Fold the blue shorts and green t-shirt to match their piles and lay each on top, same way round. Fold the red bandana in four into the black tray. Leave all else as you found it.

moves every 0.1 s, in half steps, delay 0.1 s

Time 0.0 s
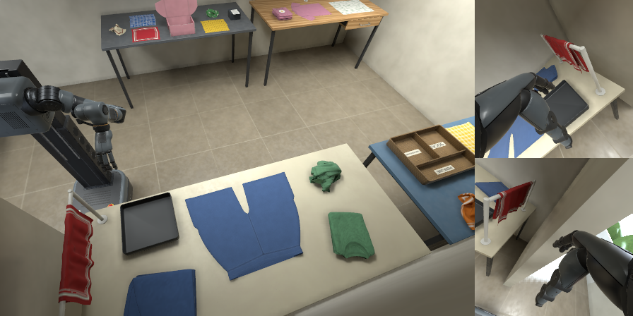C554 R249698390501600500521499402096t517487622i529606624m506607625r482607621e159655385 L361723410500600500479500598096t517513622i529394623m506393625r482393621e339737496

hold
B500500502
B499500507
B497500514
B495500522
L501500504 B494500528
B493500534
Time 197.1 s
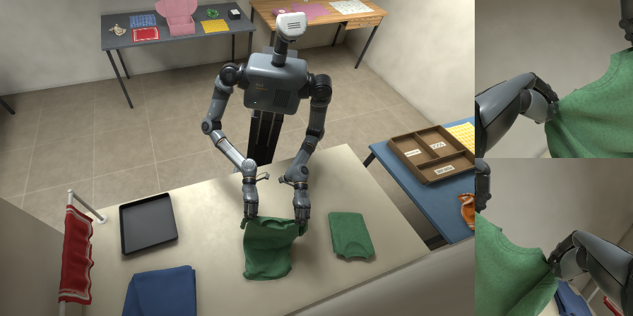C554 R526751354498575434498434425000t516546621i524558625m506556624r487551621e473736478 L579754350498576435502565576000t518451619i525440625m506442624r487447621e622745479

R502542544506500500500 L500540540
R500542542506500500500 L500540540506500500500
R500542542 L502540538
R500542542504500499500e492506531 L502540538506500500500e510496532
R500542542506500500500 L502540538506500500500e517494528
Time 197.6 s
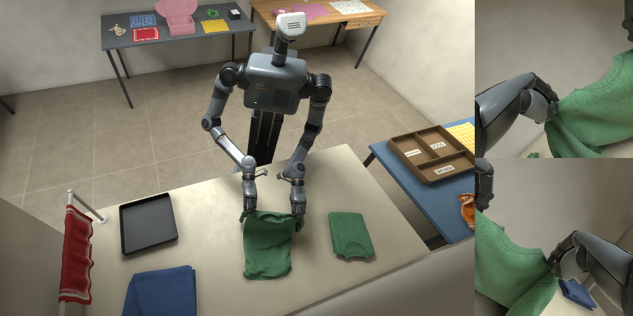C554 R526763367498578438498438422000t516546621i524558625m506556624r487551621e472739488 L579766361498579438502562579000t518451619i525440625m506442624r487447621e622745490

R502542541506500500500 L502538538e510494530
R502544541506500500500 L500540540506500500500e513494527
R502544544 L500540540506500500500e516494524
R500542542506500500500 L502540538506500500500
R500542542 L503540540506500500500
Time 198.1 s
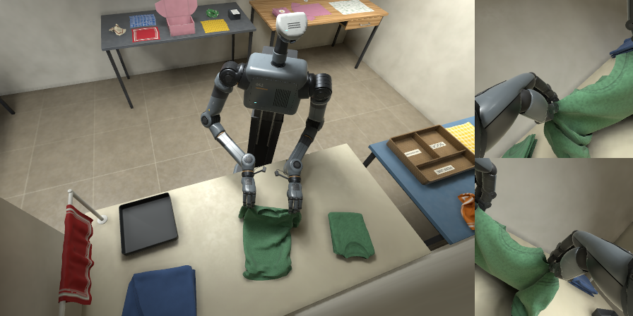C554 R526775378498581442498442419000t516546621i524558625m506556624r487551621e471740496 L580777372499581442502558581000t518451619i525440625m506442624r487447621e625743497

R502540544506500500500 L500538540504500501500
R502540544 L500538540504500501500
R502540544504498499500 L502538541506500500500
R500540545506498500500 L503538542
R500538545506500500500 L502536544504500499500
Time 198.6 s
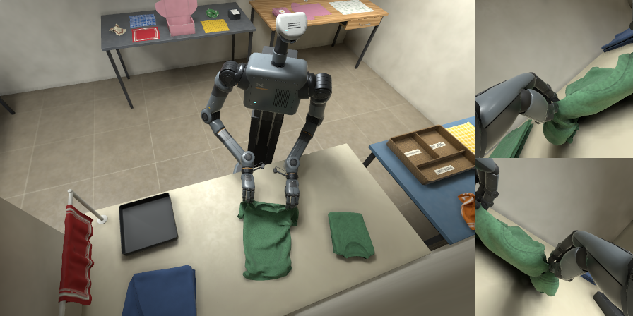C554 R527787391499584446498446416000t516546621i524558625m506556624r487551621e471741505 L580787384498584446502554584000t518451619i525440625m506442624r487447621e626741505

R500536545506502500500e494498523 L502534544506500500500
R502536547506500500500 L502532544506500500500
R502534547506500500500 L500534545506500500500
R502534549506500500500 L500532548506500500500
R502532549506500500500 L502530549506502500500
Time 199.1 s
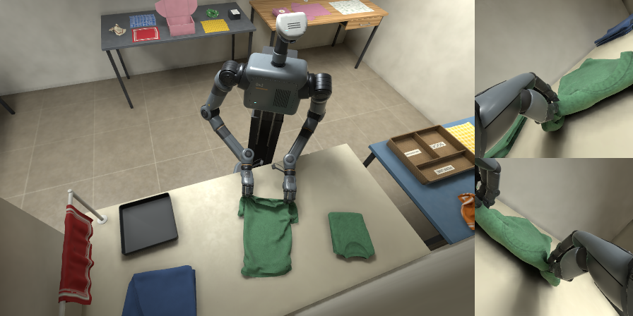C554 R527797404499587450498450414000t516546621i524558625m506556624r487551621e470740512 L580797397499586450502550586000t518451619i525440625m506442624r487447621e629738511

R502530549506500500500 L503530548506502500500
R500524540 L503524537506500500500
R500516525503500500500 L500516525
R499510513 L499508513
hold
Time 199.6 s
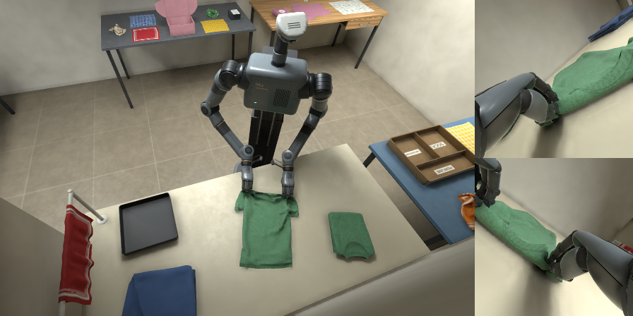C554 R527803414499588453498453412000t516546621i524558625m506556624r487551621e469739517 L581803407498588453503547588000t518451619i525440625m506442624r487448621e632736515

R500500500
hold
hold
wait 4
R501498499506500500500 L499498499507500499500t504476486
R503498500513500499500t504522488i498480491m500492496r500502500 L500496497514500500500t502484492i498519492m500508496r500498500
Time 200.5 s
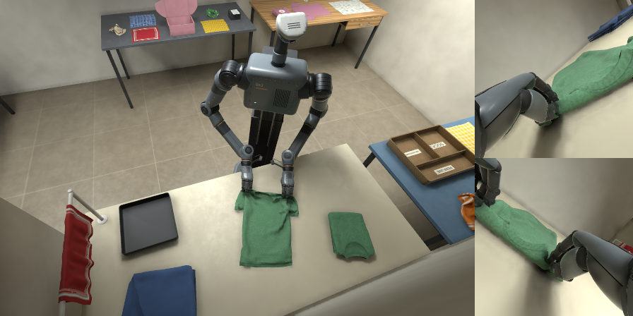C554 R527803414499589454498454411000t516546621i524558625m506556624r487551621e469739517 L581803407499589454503546589000t518451619i525440625m506442624r487448621e630736515

R503498500518500498500t502501498i500495497m500502499r499509500 L501496499518498498500t500505501i500505497m500498499r499491500
R501498499523500500500t501481502i501510499m500513500r498517501 L500498500521498498500t499525505i501490500m500487501r498483500
R500498500525500500500t501475502i501515499m500516500r498520501 L501498499525500500500t499529505i501488500m500485501r499486500
R500500500525500500500t501473502i502517500m500516501r499514500 L500500500527500498500t499528503i501486500r499490500
R501502501525500500500t500487501i501508501m500507501 L500504503527500498500t499511501i501494500m500495500r499494500
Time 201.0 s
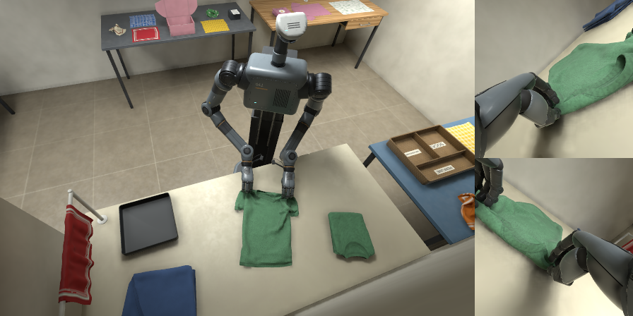C554 R527803415500596472497472404024t517528623i525568624m506568624r486568622e470740516 L581803407499596473502527596027t517473624i526431625m506430625r486432621e625737516

R501504504527500501500t499497501e494500475 L500506506527500498500t499502500i500499500
R500506508527500501500i500498500 L499506510525502500500t500498500m500501499
R500508514525500500500m500499500 L500506514525502500500t500498500m500501500
R500506520523500500500 L499506518524500498500
R502502524520500500500 L499504524518500498500
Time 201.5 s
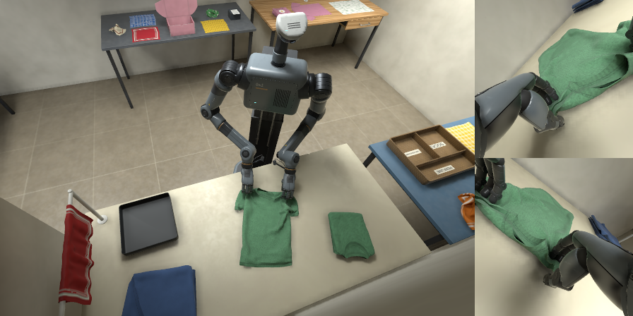C554 R528805418500600497497497400035t516521624i526572624m506572625r485572621e469740511 L581805411499600497503503600035t517479624i526428625m506428625r485428621e628739510

R500502528 L500500528510500499500
R503500531 L500500531
R502500535 L499500535
R502498535 L499500538
R502500533e492492520 L500500534
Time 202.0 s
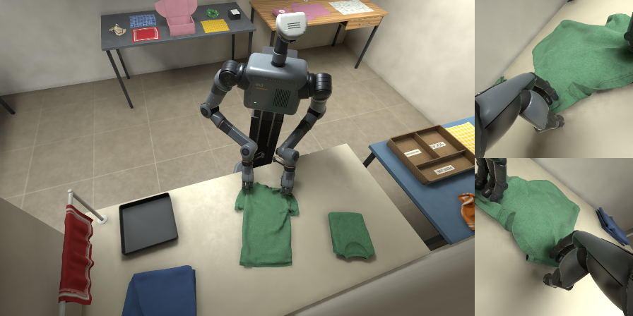C554 R528806427500600503497503400034t516521624i526572624m506572625r485572621e468739516 L581805420500600504503496600034t517479624i526428625m506428625r485428621e629736516

R500500528 L503498528e510486518
R496496524 L506496520
R493490518497500500500 L509492517499500501500
R490480516 L510480513496500501500
R489470514497500500500t500498500i500503501m500503500r500503500 L513470513t500502500i500498500m500497500r500498500
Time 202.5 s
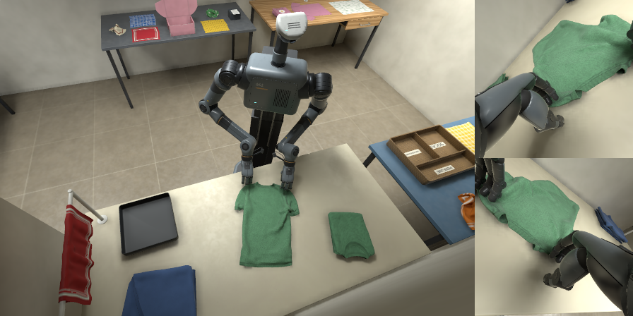C554 R527804434500600502497502400034t516521624i526572624m506572625r485572621e465737522 L582804426500600502503498600034t517479624i526428625m506428625r485428621e632732522

R489470506497500500500t500493500i501508501m500508500r499508500 L514468508497500500500t500508500i501492500m500492500r499492500
R489474500i501508500 L513474504
R490474496 L513476501
R487476493 L514476500
R487476490 L513476499
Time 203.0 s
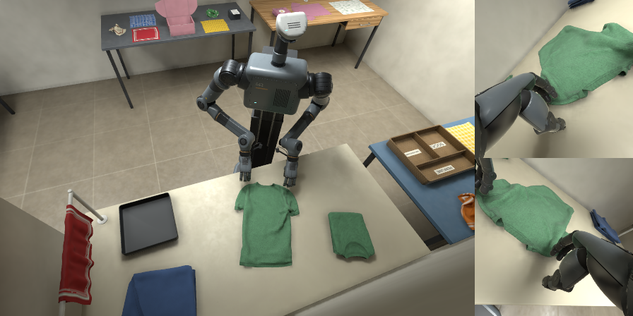C554 R524796435500600500497500400049t516514624i527580625m506580625r484580621e462734524 L585796428500600501503499600049t517486624i527420625m506420625r484420621e635729525

R486476489 L514478497
R483478486 L516478496
R483480483 L516478493
R483480477e483494483 L515480490
R483480475 L515482487
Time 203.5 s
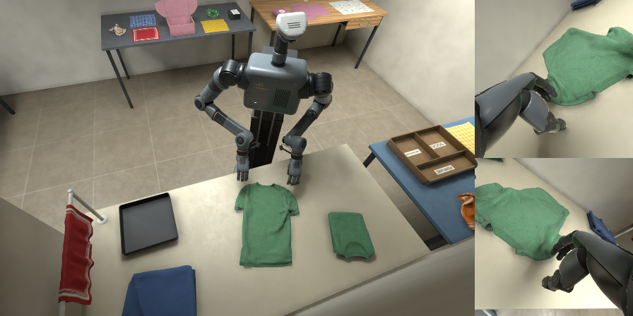C554 R520790431500600500497500400049t516514624i527580625m506580625r484580621e459733521 L589790426500600501503499600050t517486624i527420625m506420625r484420621e638727525

R484486479 L511484489
R490490485 L508490491
hold
hold
R500500500
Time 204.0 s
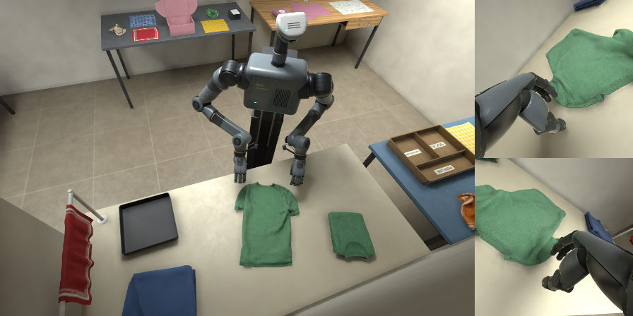C554 R517787426500600500497500400049t516514624i527580625m506580625r484580621e457732518 L592787424500600501503499600050t517486624i527420625m506420625r484420621e640727524

hold
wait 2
R503502486499506501500t500501500i500498500m500498500r500498500 L498500484500494500500t500498500i500502500m500502500r500502500
R505504469499510501500 L497504469500488500500
R507510456500514500500i500498500 L496510456499484499500
R507516450500520500500 L494516449499482499500
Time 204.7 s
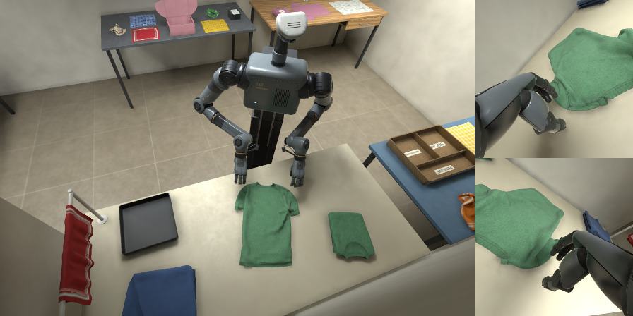C554 R518787422500600500492500400047t516515624i526579625m506578625r485579621e462736514 L591787420500600500497500600047t517485624i526422625m506422625r485421621e635732520

R508520455500522500500 L493520451500480500500e464536459
R507524462499520501500 L494524460500480500500
R505528472499518501500 L497528472500482500500
R504530482499514499500e523510483 L496532482500486500500
R503538489499508499500e513504487 L496538487499492499500
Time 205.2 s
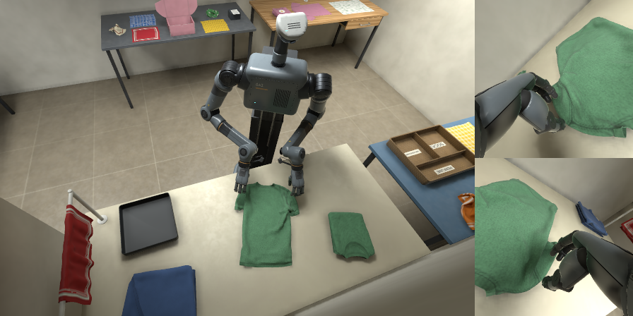C554 R519794411500600500473500404046t516515624i526578625m506578625r485578621e471741507 L590794409500600501479499598046t517485624i526422625m506422625r485422621e626739512

R503544491 L497544492
R500538494 L497538494
R500528497 L499528499
R500514500 L500514500
R501504501
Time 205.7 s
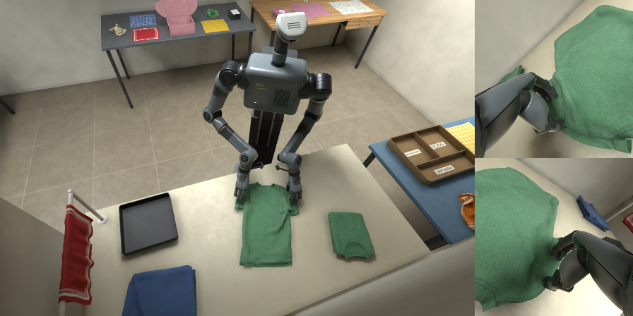C554 R520804410500600500471500404046t516515624i526578625m506578625r485578621e473742506 L590804407501600500477500597046t517485624i526422625m506422625r485422621e624740510

hold
hold
hold
R500502500 L500504500
R500504500 L499506501
R500504500 L500506500
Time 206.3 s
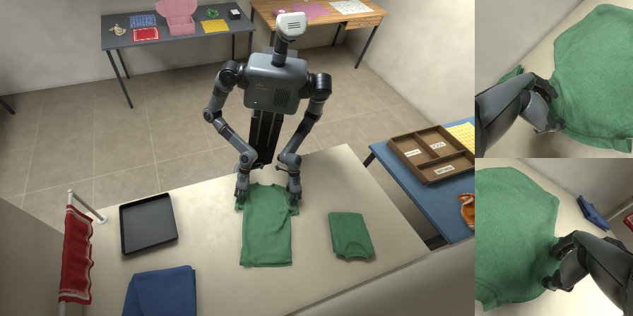C554 R520804410500600500471500404046t516515624i526578625m506578625r485578621e474742506 L590805407501600500477500597046t517485624i526422625m506422625r485422621e624740510

R500506500 L500506500
R500506500 L500504500
R500506500 L500504500
R500506500 L500506500
R500504500 L500506500
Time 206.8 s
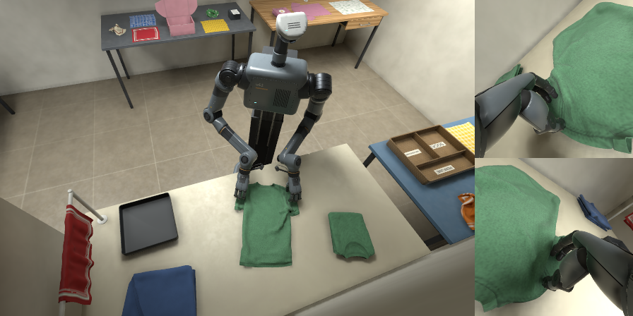C554 R520806410500600500471500404046t516515624i526578625m506578625r485578621e474742506 L590806407501600500477500597046t517485624i526422625m506422625r485422621e624740509

R500502500
hold
hold
hold
R496502501 L501502501
R493506501 L501504501
